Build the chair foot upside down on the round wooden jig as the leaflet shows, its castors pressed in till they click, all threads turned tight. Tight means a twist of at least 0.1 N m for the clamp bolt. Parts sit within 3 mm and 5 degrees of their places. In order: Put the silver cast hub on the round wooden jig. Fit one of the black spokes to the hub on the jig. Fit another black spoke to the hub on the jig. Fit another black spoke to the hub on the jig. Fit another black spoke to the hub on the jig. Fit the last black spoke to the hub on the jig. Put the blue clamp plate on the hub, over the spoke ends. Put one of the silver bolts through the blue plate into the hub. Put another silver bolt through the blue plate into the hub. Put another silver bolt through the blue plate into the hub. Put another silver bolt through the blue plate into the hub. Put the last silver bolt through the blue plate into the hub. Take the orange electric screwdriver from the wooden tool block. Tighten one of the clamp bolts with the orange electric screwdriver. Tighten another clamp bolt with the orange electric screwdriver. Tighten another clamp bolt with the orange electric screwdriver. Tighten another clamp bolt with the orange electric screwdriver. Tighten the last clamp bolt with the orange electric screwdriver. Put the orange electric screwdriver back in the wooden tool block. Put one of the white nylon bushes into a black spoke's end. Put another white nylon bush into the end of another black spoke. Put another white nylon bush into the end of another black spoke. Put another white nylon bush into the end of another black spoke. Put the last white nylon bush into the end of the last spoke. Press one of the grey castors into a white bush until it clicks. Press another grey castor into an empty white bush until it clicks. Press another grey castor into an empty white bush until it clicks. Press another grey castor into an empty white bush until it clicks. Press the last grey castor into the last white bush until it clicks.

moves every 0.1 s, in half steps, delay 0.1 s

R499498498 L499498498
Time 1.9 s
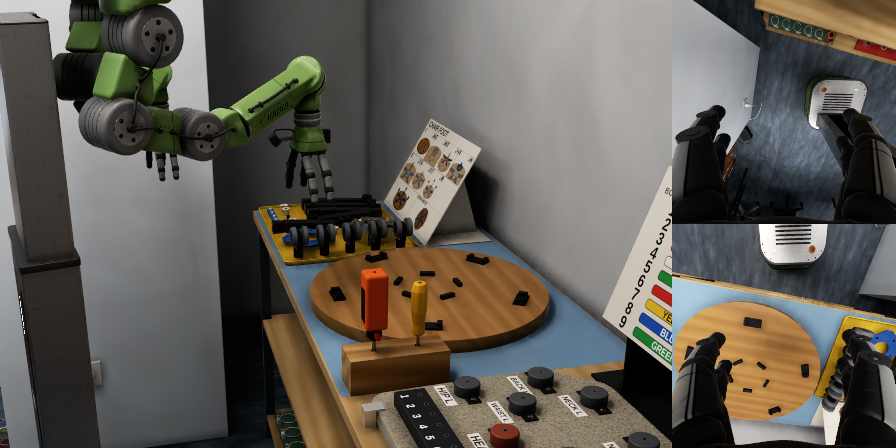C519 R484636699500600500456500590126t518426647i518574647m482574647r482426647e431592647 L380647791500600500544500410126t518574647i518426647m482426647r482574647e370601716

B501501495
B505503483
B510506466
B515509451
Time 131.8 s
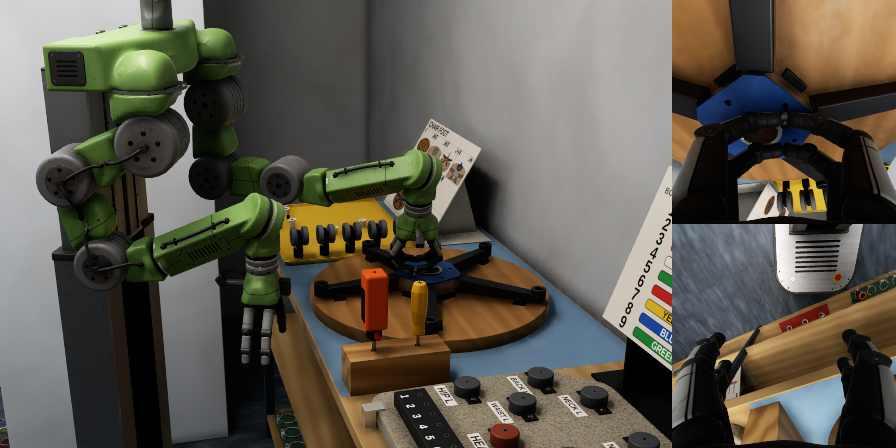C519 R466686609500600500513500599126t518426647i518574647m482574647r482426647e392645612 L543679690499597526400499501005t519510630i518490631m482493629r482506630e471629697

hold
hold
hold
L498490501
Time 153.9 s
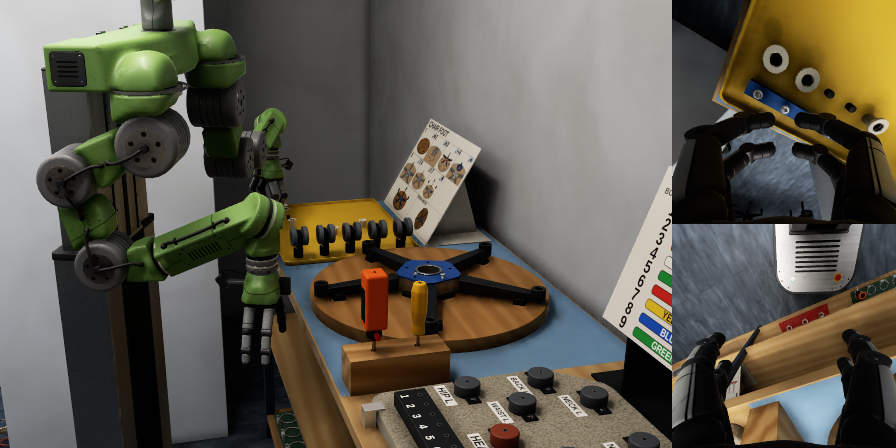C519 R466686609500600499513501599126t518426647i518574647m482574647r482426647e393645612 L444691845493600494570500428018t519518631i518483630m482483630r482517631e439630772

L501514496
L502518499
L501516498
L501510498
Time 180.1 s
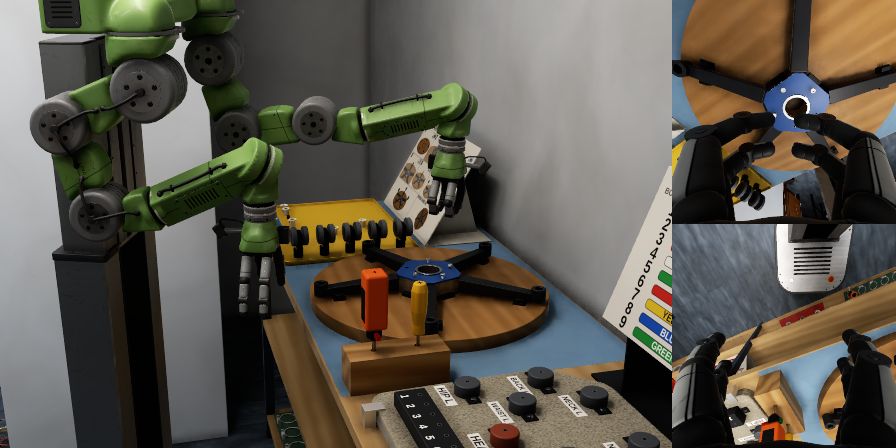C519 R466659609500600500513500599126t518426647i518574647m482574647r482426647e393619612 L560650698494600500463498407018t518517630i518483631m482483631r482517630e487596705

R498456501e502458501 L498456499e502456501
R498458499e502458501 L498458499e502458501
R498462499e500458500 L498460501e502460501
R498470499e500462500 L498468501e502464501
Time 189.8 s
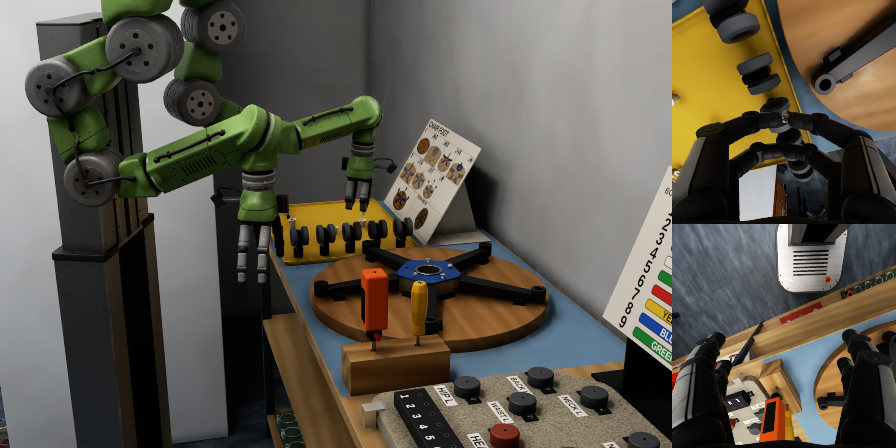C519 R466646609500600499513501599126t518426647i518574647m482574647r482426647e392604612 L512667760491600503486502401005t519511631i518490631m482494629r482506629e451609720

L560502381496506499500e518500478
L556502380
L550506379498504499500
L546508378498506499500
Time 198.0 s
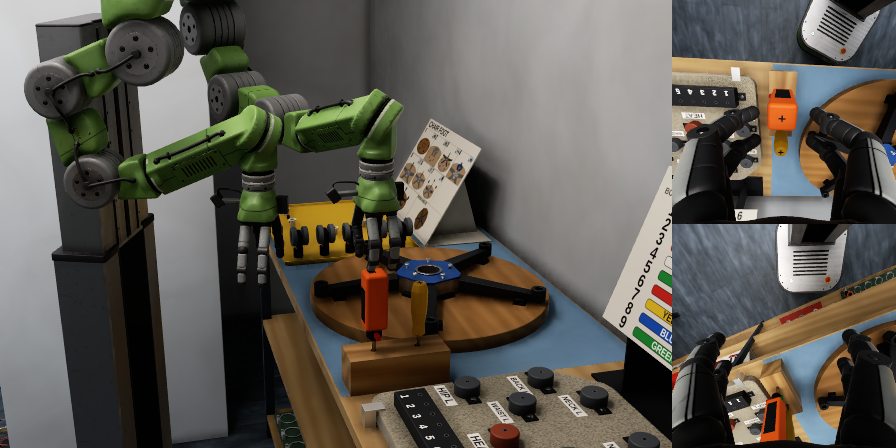C519 R466646609500600500513500599126t518426647i518574647m482574647r482426647e392604612 L518637595499600502474498597056t519536647i518464647m482464647r482535647e473587655

hold
hold
hold
hold
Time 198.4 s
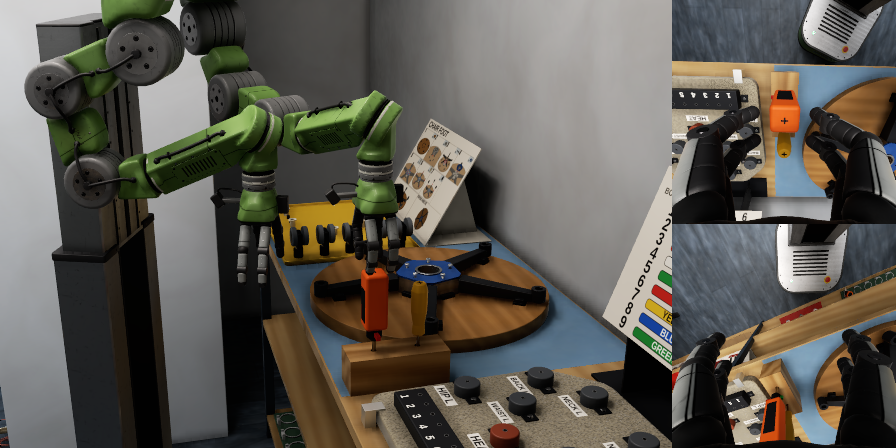C519 R466646609500600500513500599126t518426647i518574647m482574647r482426647e392604612 L518637595499600500475500597056t519536647i518464647m482464647r482535647e473588655

hold
L497498505
hold
L499498504
hold
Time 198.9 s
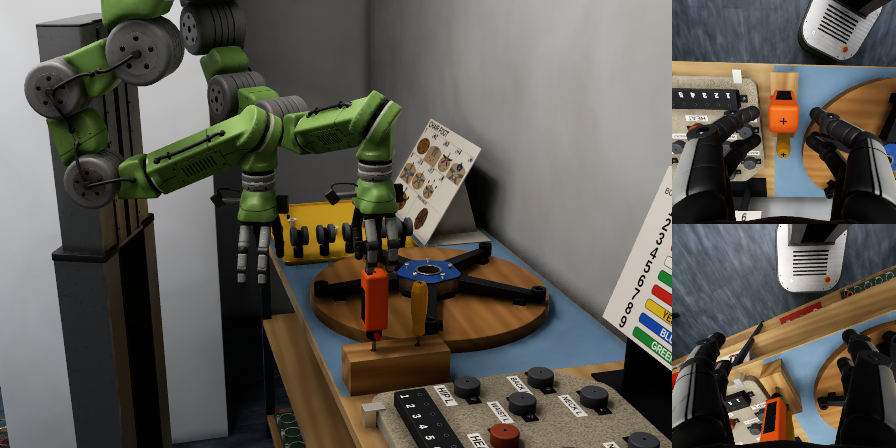C519 R466646609500600500513500599126t518426647i518574647m482574647r482426647e392604612 L518637595499600500475500597056t519536647i518464647m482464647r482535647e473588656

hold
L498516501
L498534501502500501500
L497550503
L499558504
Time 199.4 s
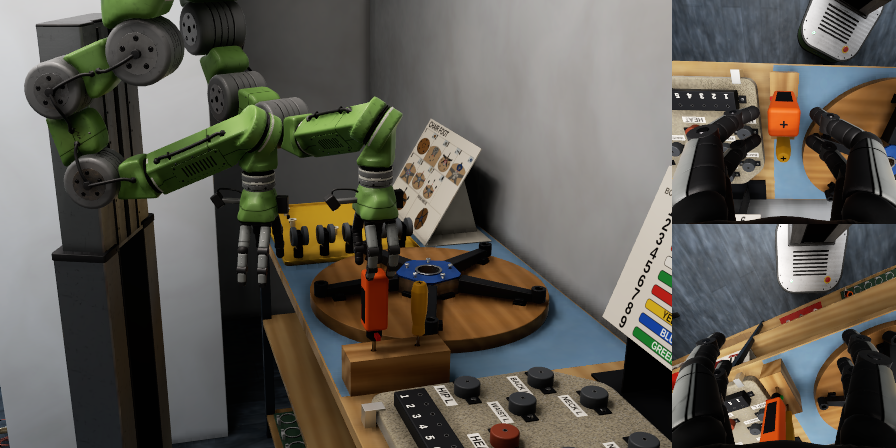C519 R466646609500600500513500599126t518426647i518574647m482574647r482426647e392604612 L518641595499600501475499597056t519536647i518464647m482464647r482535647e473589656

L499562504
L499556502
L498544501
L497530503
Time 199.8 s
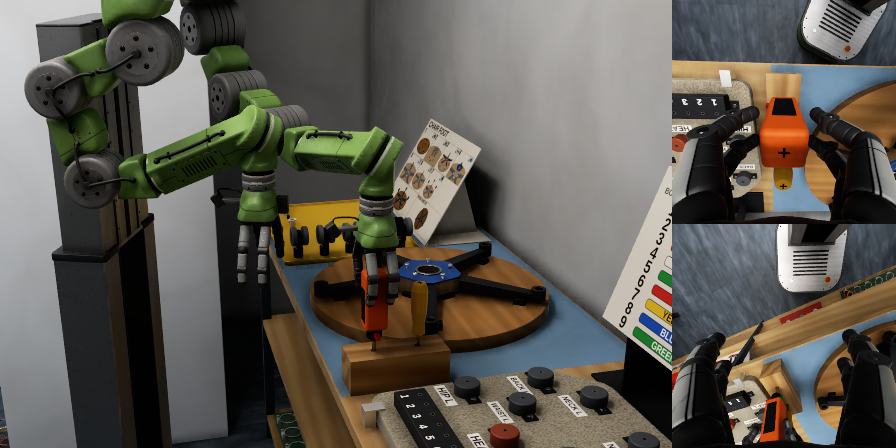C519 R466646609500600500513500599126t518426647i518574647m482574647r482426647e392604612 L518654595499600502475498597056t519536647i518464647m482464647r482535647e473593656

L497514503
hold
hold
L498500501t500497500i500503500m500503500r500497500
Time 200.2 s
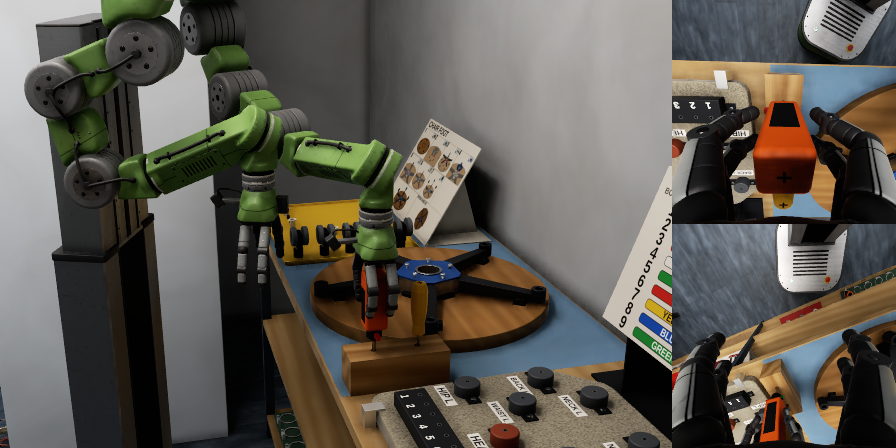C519 R466646609500600500513500599126t518426647i518574647m482574647r482426647e392604612 L518658595499600501475498597056t519536647i518464647m482464647r482535647e472594656

Lt500494500i500505500m500505500r500495500
Li500505500m500505500r500495500
Lt500494500i500505500m500505500r500495500
Lt500494500i500505500m500505500r500495500
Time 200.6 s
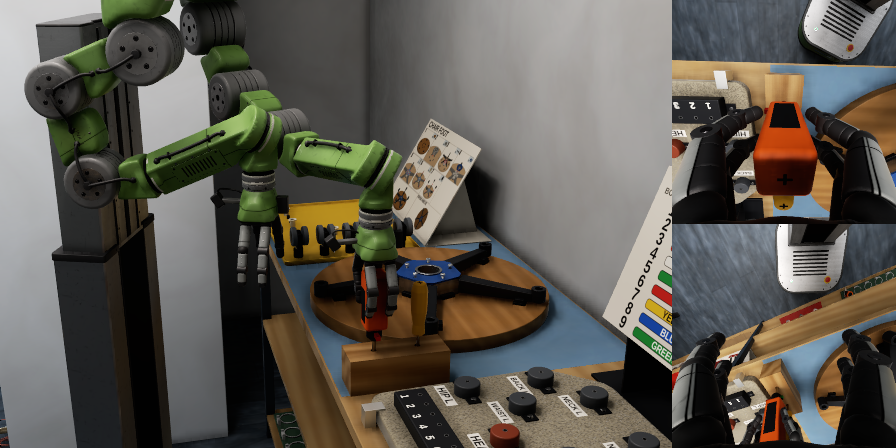C519 R466646609500600500513500599126t518426647i518574647m482574647r482426647e392604612 L518659595499600501475498597046t519531647i518469647m482469647r482531647e472594656

Lt500494500i500505500m500505500r500495500
Lt500499500i500505500m500505500r500495500
Lt500493498i500509498m500508498r500492498
Lt500480493i500526491m500525491r500475491
Lt500469486i500540480m500539481r500460480
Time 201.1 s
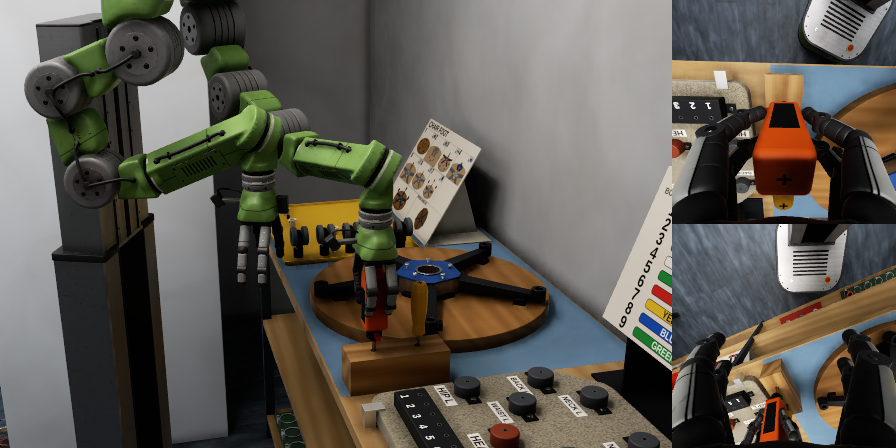C519 R466646609500600500513500599126t518426647i518574647m482574647r482426647e392604612 L518659595499600501475498597038t519526647i518473647m482473647r482527647e472594656

Lt500467485i500544477m500543478r500457477
Lm500543478r500458478
hold
Lt499472487i500541480m500540481r500461481
Lt499478491i500532486m500532487r500470487
hold
hold
Lr500470488
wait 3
L499476502
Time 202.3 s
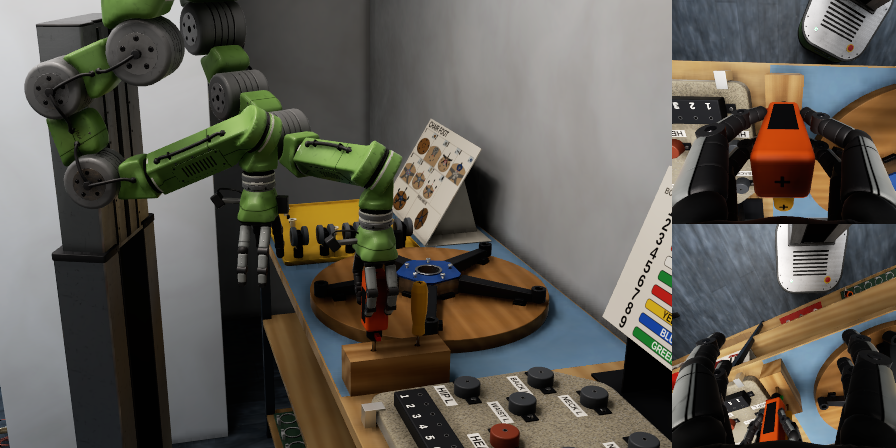C519 R466646609500600500513500599126t518426647i518574647m482574647r482426647e392604612 L518659595499600501475498597035t519524646i518473646m482474646r482525646e472594656

L499454502
L499436502t500476491i500535485m500534486r500468486
L497426503t500473489i500538482m500538483r500464483
L497428503t500470487i500542479m500541479r500460480
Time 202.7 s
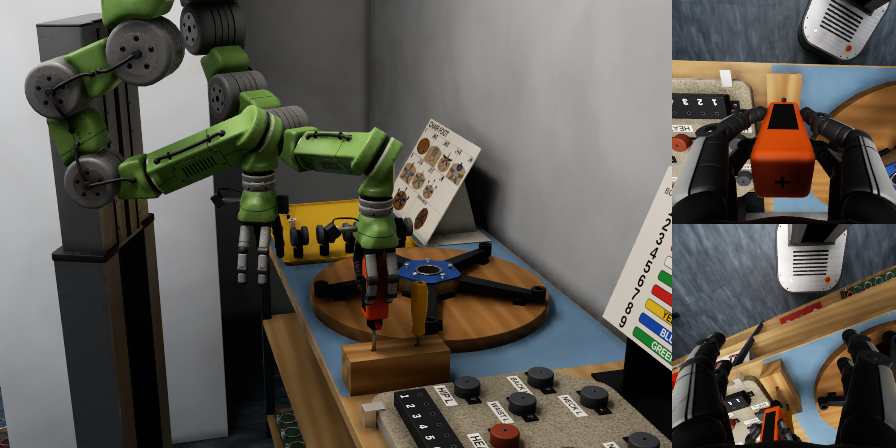C519 R466646609500600500513500599126t518426647i518574647m482574647r482426647e392604612 L518651595499600501475499597035t519524646i518474646m482474646r482525646e472592656

L498442501t500469486i500544477m500543478r500458479
L499466502
L499484502
hold
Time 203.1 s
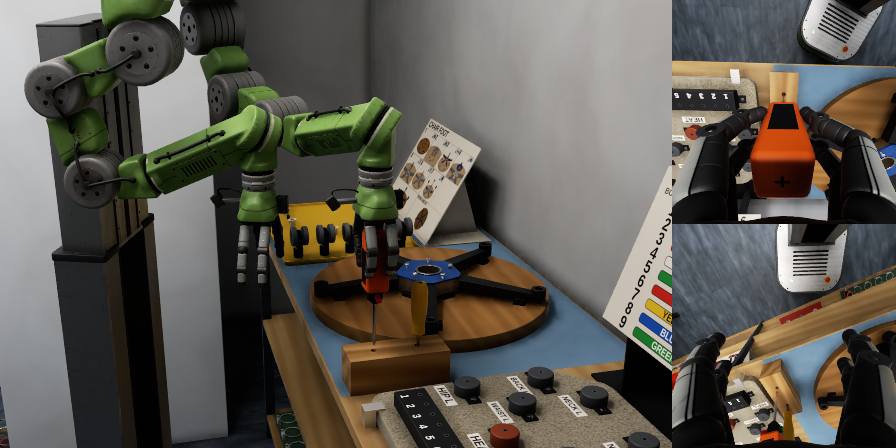C519 R466646609500600500513500599126t518426647i518574647m482574647r482426647e392604612 L518640595499600501475499597034t519524646i518474646m482474646r482525646e473588656

hold
hold
hold
L495498503
hold
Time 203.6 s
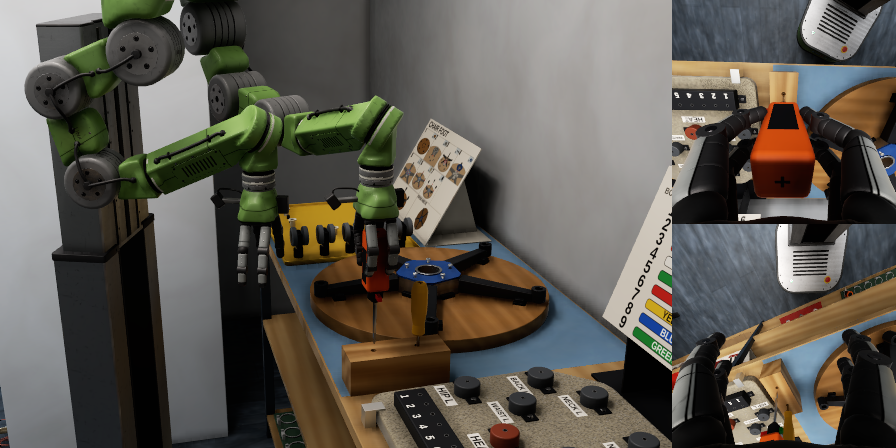C519 R466646609500600500513500599126t518426647i518574647m482574647r482426647e392604612 L518640595499600501475498597034t519524646i518474646m482474646r482525646e473588656

hold
hold
L505488520e504508509
L514478541e504512524
L525476562
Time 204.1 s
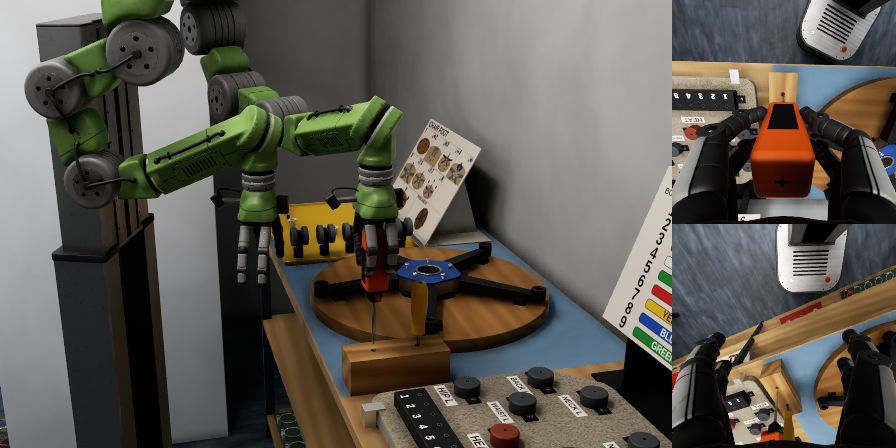C519 R466646608500600500513500599126t518426647i518574647m482574647r482426647e392604612 L519639596499600501475498597034t519524646i518474646m482474646r482525646e473589656

L533478579
L541484597
L545486611500500500500
L548488618
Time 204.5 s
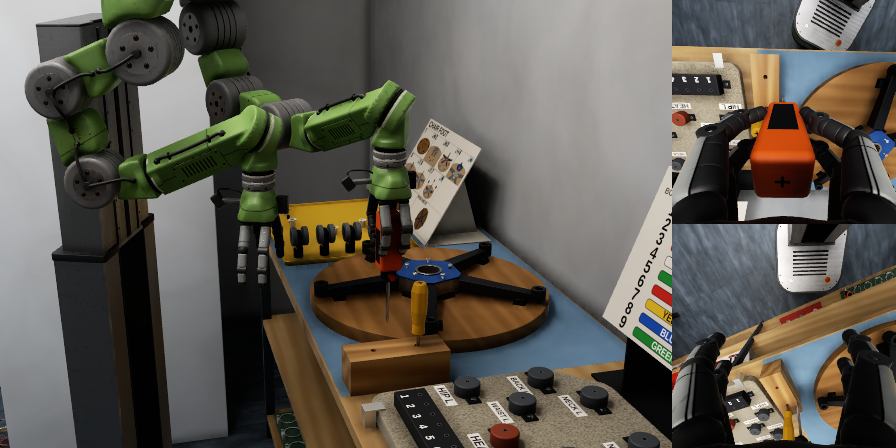C519 R466646609500600500513500599126t518426647i518574647m482574647r482426647e392604612 L526635612499600501475499597034t519524646i518474646m482474646r482525646e474591666

Re500502500 L549490620500500500500e510498563
Re500504500 L551492623e511494561
L551494621500500500500
L551496621
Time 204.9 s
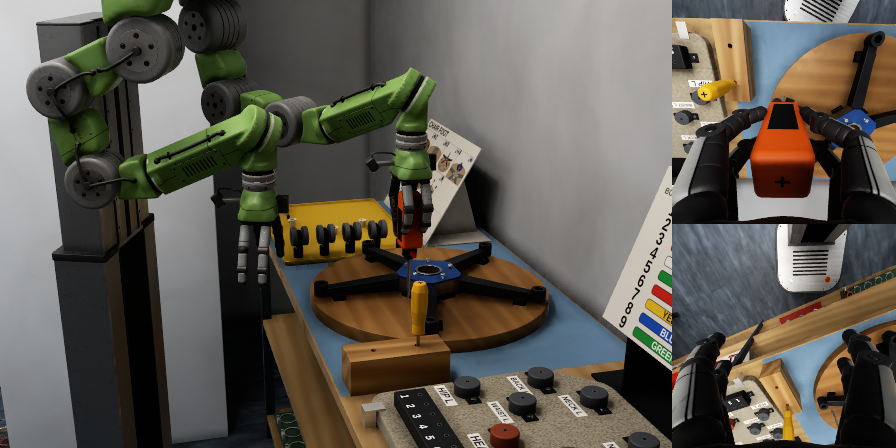C519 R466646609500600500513500599126t518426647i518574647m482574647r482426647e392605612 L538634637500600500475500597034t519524646i518474646m482474646r482525646e476592679

L550498618
L550500618
L547502614
L540504599501500498500
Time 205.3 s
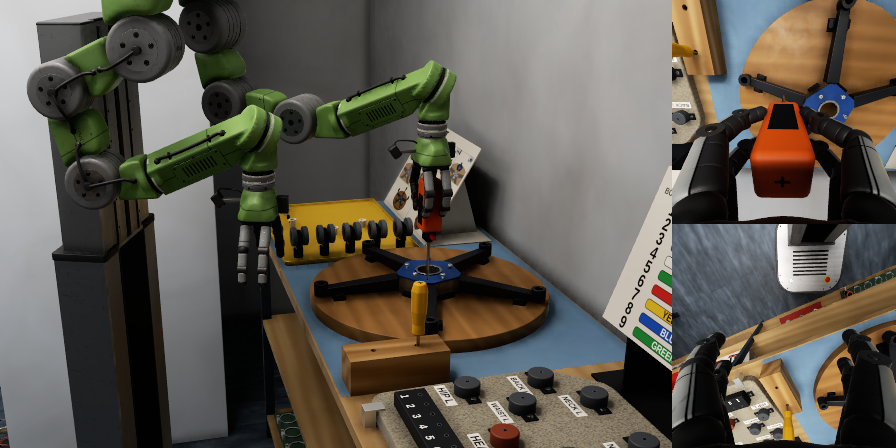C519 R466646609500600500513500599126t518426647i518574647m482574647r482426647e392605612 L549634662499600499475500597034t519524646i518474646m482474646r482525646e481593690

L534508583
L524514560
L515514539t499470486i501544476m501543477r501459478
L506508518
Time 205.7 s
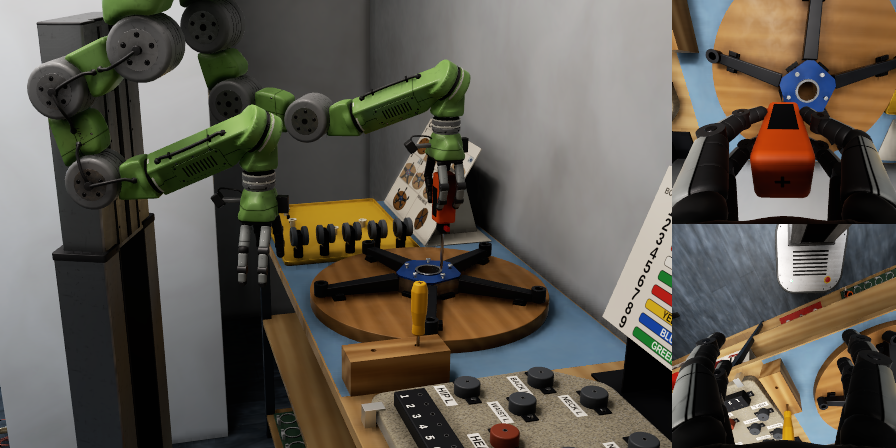C519 R466646609500600500513500599126t518426647i518574647m482574647r482426647e392605612 L558637682499600499475501597034t519524646i518474646m482474646r482525646e486595698

Li501544476m501543477r501459478
Li501544476m501543477r501459478
Li501544477m501543478r501459479
Li501544477m501543478r501459479
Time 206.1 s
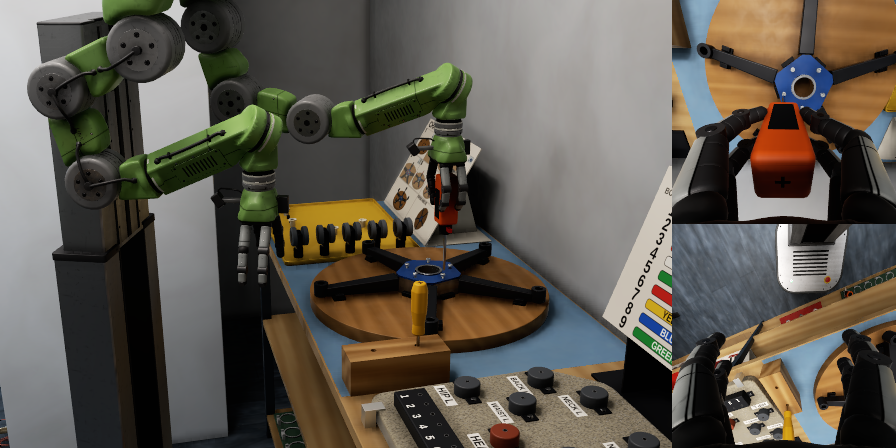C519 R466646609500600500513500599126t518426647i518574647m482574647r482426647e392605612 L559638683500600500476500597034t519524646i518474646m482474646r482525646e486595698

Li501544476m501543477r501459478
Li501544476m501543477r501458478
L498496499i501544476m501543477r501459478
Li501544476m501543477r501459478
Li501544476m501543477r501459478
Li501544476m501543477r501459478
Li501544476m501543477r501459478
L496500501i501544476m501543477r501459478
L496504501i501544476m501543477r501459478
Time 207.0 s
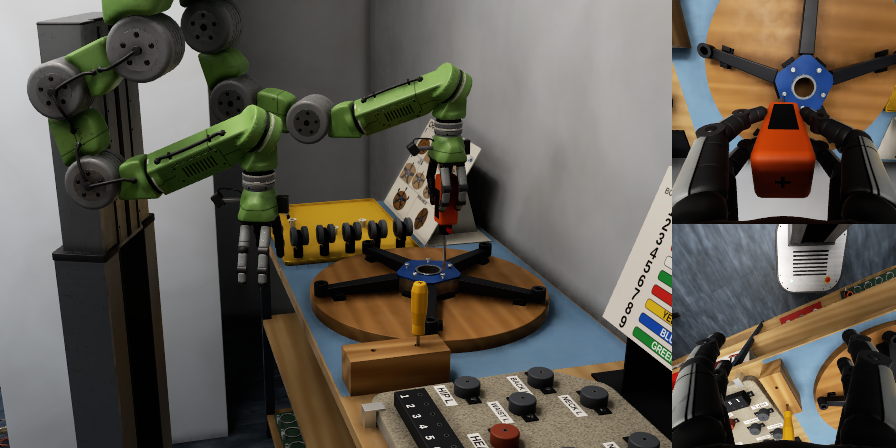C519 R466646609500600500513500599126t518426647i518574647m482574647r482426647e392605612 L559638683500600500475500597034t519524646i518474646m482474646r482525646e486595698

L495504503i501544476m501543477r501459478
L496504501i501544476m501543477r501459478
L496504501i501544476m501543477r501459478
L496506499i501544476m501543477r501459478
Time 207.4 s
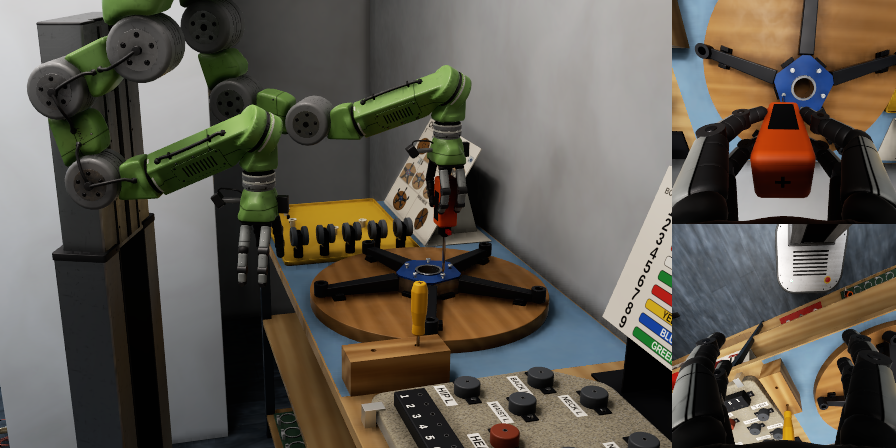C519 R466646609500600500513500599126t518426647i518574647m482574647r482426647e392605612 L558639683500600500475500597034t519524646i518474646m482474646r482525646e485596698

L498506499i501544476m501543477r501459478
L498510499i501544477m501543478r502459479
L498516501i501544477m501543478r502459479
L496520501t499470487i502544477m502543478r502459479
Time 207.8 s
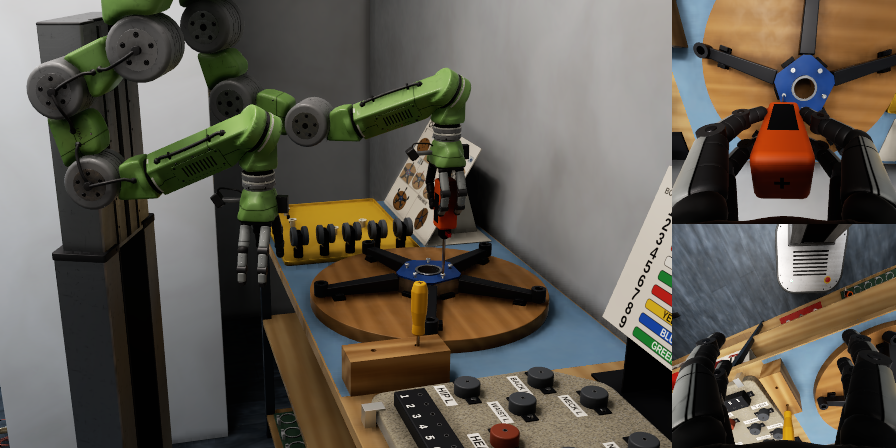C519 R466646609500600500513500599126t518426647i518574647m482574647r482426647e392605612 L558641683500600500475500597034t519524646i518474646m482474646r482525646e485597698

L496522501i502544477m502543477r502459479
L498522501t499471487i502544476m502543477r502459479
Lt500470486i500543478m500543479
L498524501
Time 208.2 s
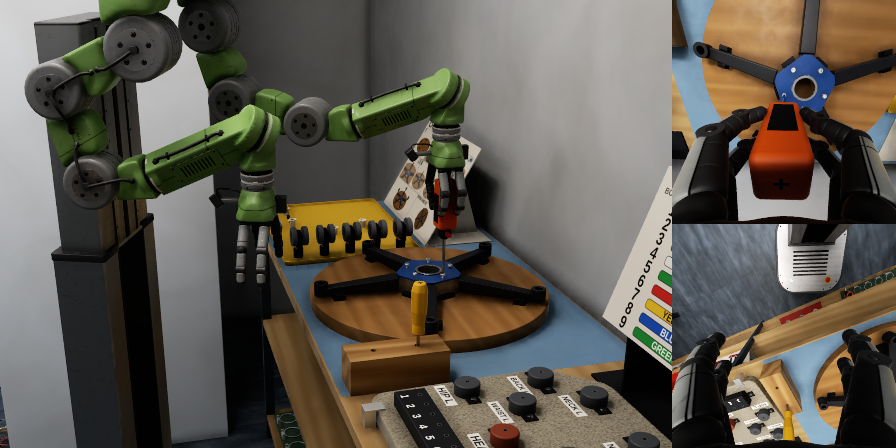C519 R466646609500600500513500599126t518426647i518574647m482574647r482426647e393605612 L558641683501600500475500597034t519524646i518474646m482474646r482525646e485597698

hold
hold
L495524503
hold
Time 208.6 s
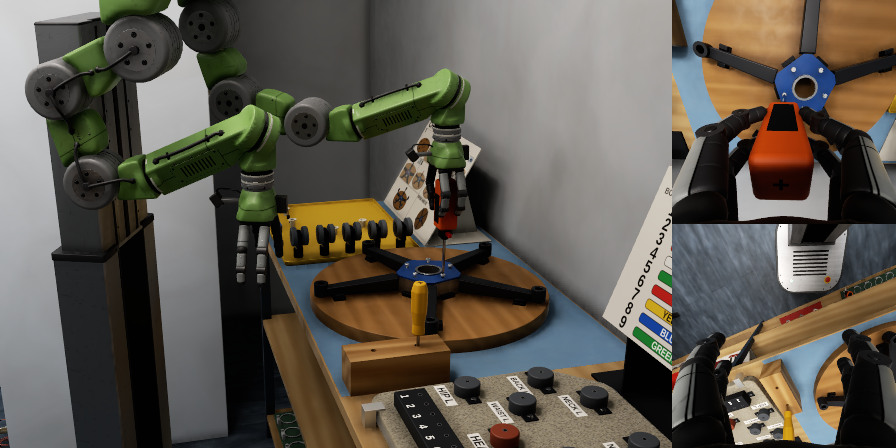C519 R466646609500600500513500599126t518426647i518574647m482574647r482426647e393605612 L558641683501600500475500597034t520523646i518474646m482474646r482525646e485597698

hold
hold
hold
L496524501
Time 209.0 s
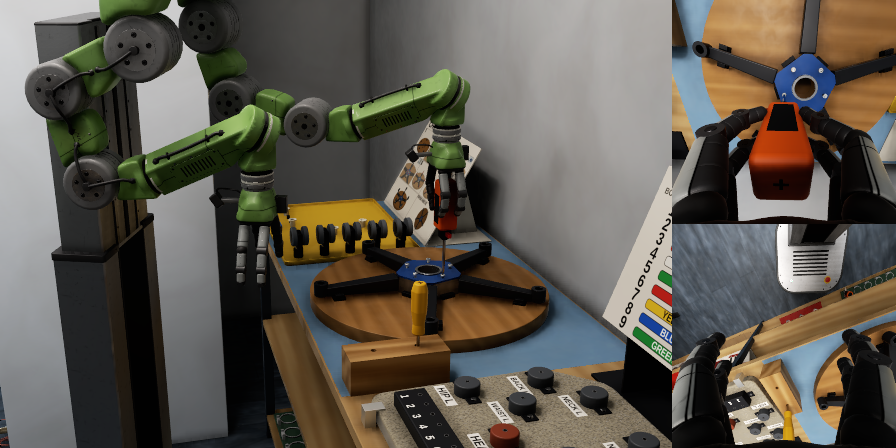C519 R466646609500600500513500599126t518426647i518574647m482574647r482426647e393605612 L558641683501600500475500597034t520523646i518474646m482474646r482525646e485597698

hold
hold
hold
L497524503
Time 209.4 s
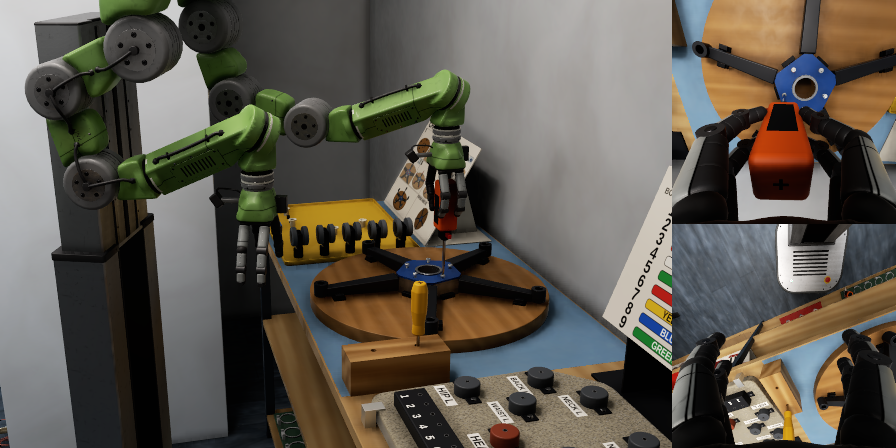C519 R466646609500600500513500599126t518426647i518574647m482574647r482426647e393605612 L558641683501600500475500597034t520523646i518474646m482474646r482525646e485597698

hold
hold
L496524501
hold
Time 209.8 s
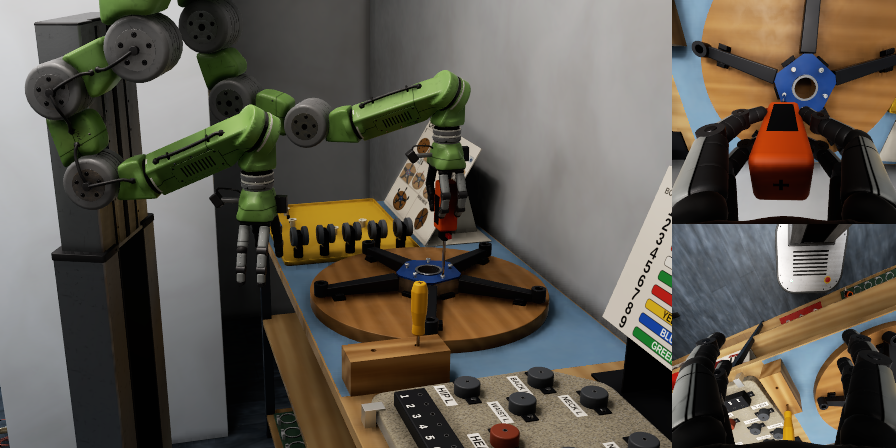C519 R466646609500600500513500599126t518426647i518574647m482574647r482426647e393605612 L559642683501600500475500597034t520523646i518474646m482474646r482525646e485597698

L495524503
hold
hold
hold
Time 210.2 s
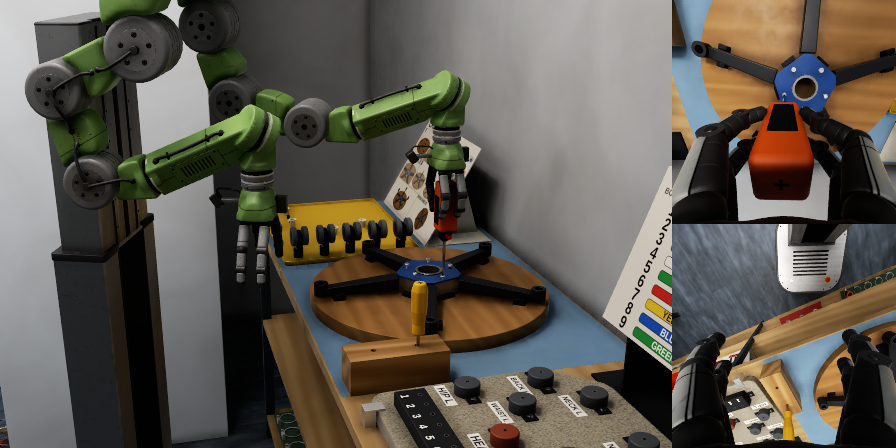C519 R466646609500600500513500599126t518426647i518574647m482574647r482426647e393605612 L559642683501600500475500597034t520523646i518474646m482474646r482525646e485597698

L495524503
hold
hold
hold
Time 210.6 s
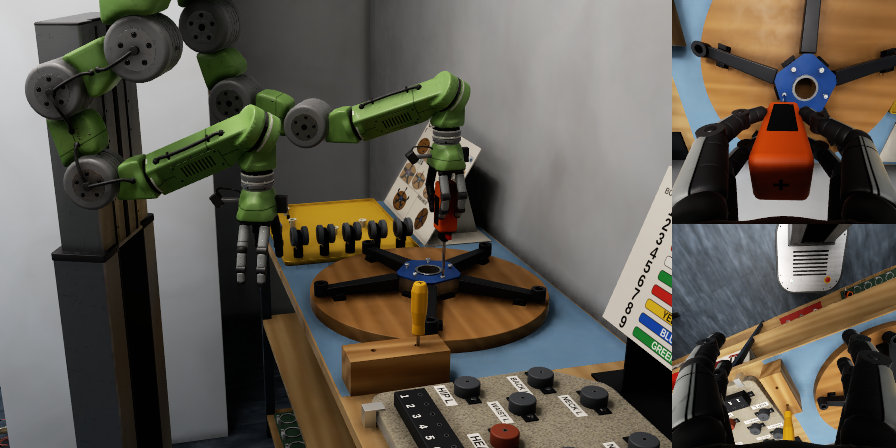C519 R466646609500600500513500599126t518426647i518574647m482574647r482426647e393605612 L558642683501600500475501597034t520523646i518474646m482474646r482525646e485598698

hold
hold
hold
L495520503t498472487i500545477m500540479r500457478
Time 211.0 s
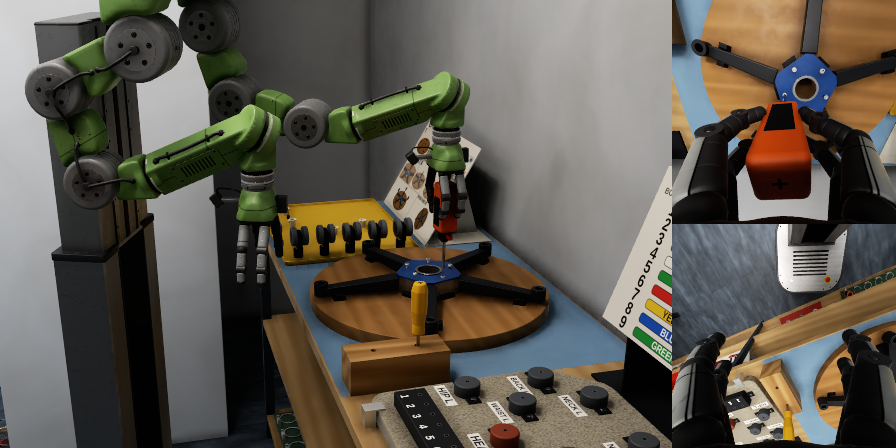C519 R466646609500600500513500599126t518426647i518574647m482574647r482426647e393605612 L559642683501600500474501597033t520522645i518472646m482476646r482525646e485598698

hold
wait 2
L495516503499502502500
L495512503499498502500
L495508503501496502500
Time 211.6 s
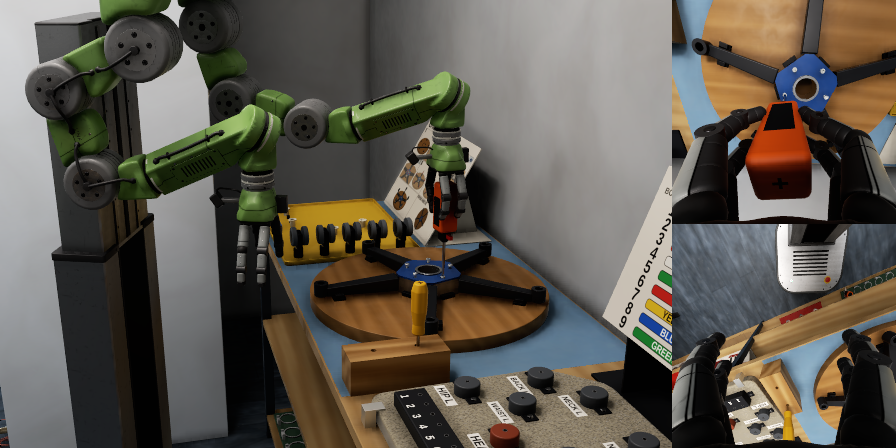C519 R466646609500600500513500599126t518426647i518574647m482574647r482426647e393605612 L559642683501600499473501596034t520522645i518473646m482475646r482525646e485598698

L495504503501496502500i500544478m500541479r500458479
L496496501499496502500
L496488501
L496484501
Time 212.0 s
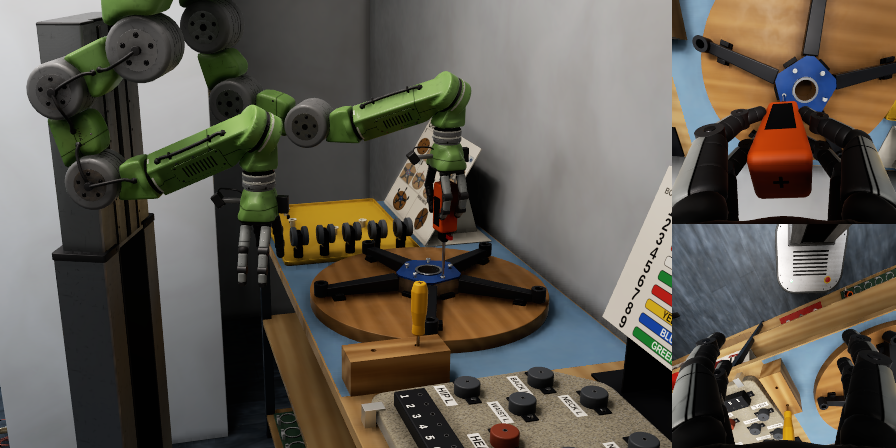C519 R466646609500600500513500599126t518426647i518574647m482574647r482426647e392605612 L558642683500600499469500595034t520523645i518473646m482475646r482526646e485597698

L497478503
L498468508500502500500
L502466517500504500500
L510468532500506500500
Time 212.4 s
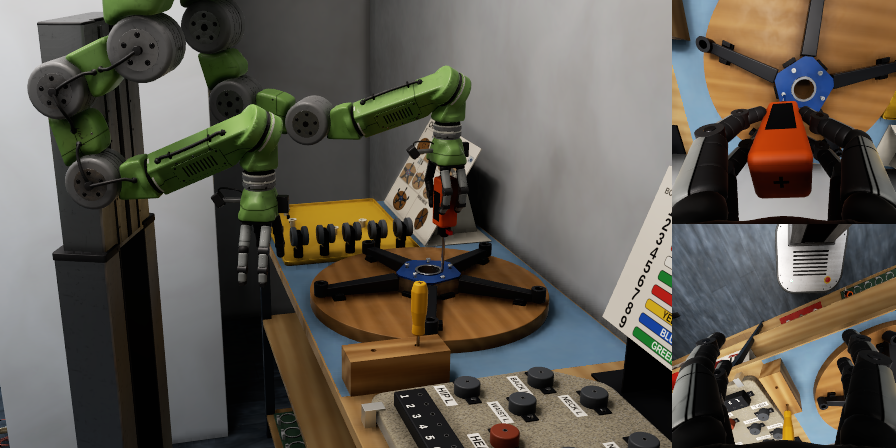C519 R466646609500600500513500599126t518426647i518574647m482574647r482426647e392605612 L558639684500600499469501595034t520523645i518473646m482475646r482526646e485595699

L515476545500506500500
L518490550500506500500
L517502546501508498500
L510516534
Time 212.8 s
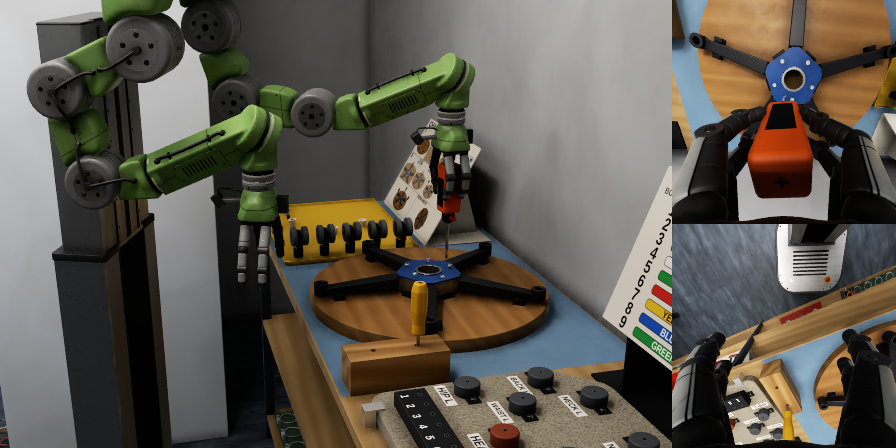C519 R466646609500600500513500599126t518426647i518574647m482574647r482426647e392605612 L562634692500600499474501596034t520523645i518473646m482475646r482526646e488592702

L503520519
L498514508
L498502499500502500500
hold
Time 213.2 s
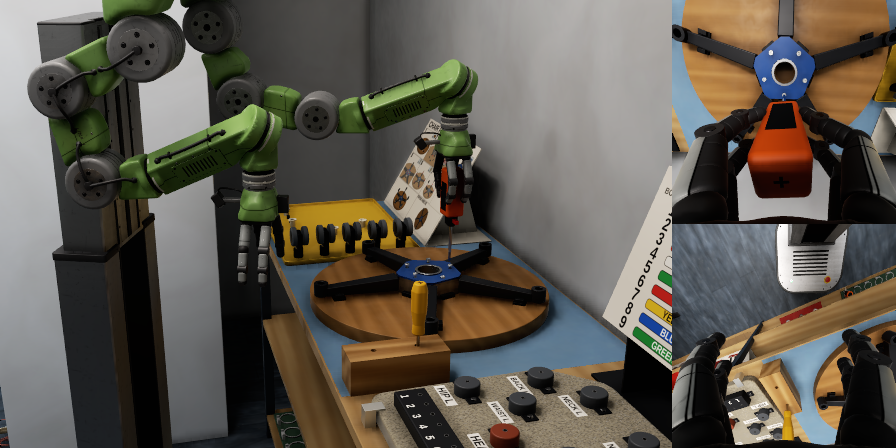C519 R466646609500600500513501599126t518426647i518574647m482574647r482426647e392605612 L564638697500600499476501597034t520523645i518473646m482475646r482526646e489594704

hold
L499500502
L501504502
L501504502
